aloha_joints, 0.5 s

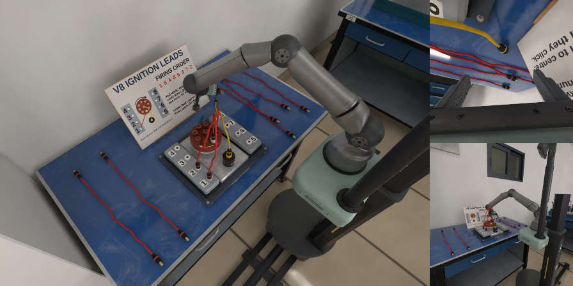R joints -12 55 21 75 -61 74 -66, 658 127 907, 20 -62 -76, 86 48 -16, 98. Torso joints 527. Base. Camera 12 725 1768, 41 -39 -82, -69 -72 0
[-0.215, 0.964, 0.369, 1.317, -1.063, 1.292, -1.153, 0.89, 0.527, 0.000, 0.000, 0.000]

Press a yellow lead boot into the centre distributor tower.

[-0.079, 0.922, 0.356, 1.558, -1.237, 0.866, -1.129, 0.26, 0.527, 0.000, 0.000, 0.000]
